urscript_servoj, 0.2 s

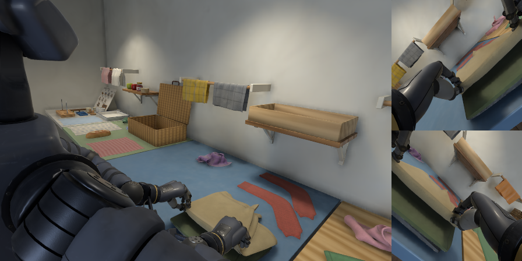R joints 46 68 -89 136 -27 -70 91, 467 -231 79, 57 -7 -82, 82 11 57, 2, tips 17 37 124, 21 54 127, 4 53 127, -13 47 122, -28 49 109. L joints 52 27 -91 121 -19 -80 77, 494 -14 77, 57 -7 -82, -77 31 -56, 1, tips 18 -35 125, 21 -52 126, 9 -50 127, -12 -47 122, -27 -49 110. Torso joints 668. Base. Camera -12 -469 556, 73 62 -27, 66 -75 5
servoj([0.7965, 1.1868, -1.5473, 2.3810, -0.4669, -1.2197, 1.5966]) # right
rq_move(250) # right
set_thumb([0.017, 0.037, 0.124]) # right
set_index([0.021, 0.054, 0.127]) # right
set_middle([0.004, 0.053, 0.127]) # right
set_ring([-0.013, 0.047, 0.122]) # right
set_little([-0.028, 0.049, 0.109]) # right
servoj([0.9114, 0.4705, -1.5823, 2.1070, -0.3279, -1.3924, 1.3481]) # left
rq_move(253) # left
set_thumb([0.018, -0.035, 0.125]) # left
set_index([0.021, -0.052, 0.126]) # left
set_middle([0.009, -0.050, 0.127]) # left
set_ring([-0.012, -0.047, 0.122]) # left
set_little([-0.027, -0.049, 0.110]) # left
set_torso([0.668])
set_base([0.000, 0.000, 0.0000])

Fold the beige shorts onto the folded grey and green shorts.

servoj([0.7414, 1.1876, -1.5702, 2.3936, -0.5534, -1.2506, 1.6223]) # right
rq_move(255) # right
set_thumb([0.019, 0.071, 0.107]) # right
set_index([0.019, 0.029, 0.115]) # right
set_middle([0.004, 0.040, 0.120]) # right
servoj([0.8688, 0.4767, -1.6131, 2.1271, -0.4069, -1.4150, 1.3611]) # left
rq_move(254) # left
set_thumb([0.020, -0.070, 0.108]) # left
set_index([0.019, -0.029, 0.115]) # left
set_middle([0.005, -0.038, 0.121]) # left
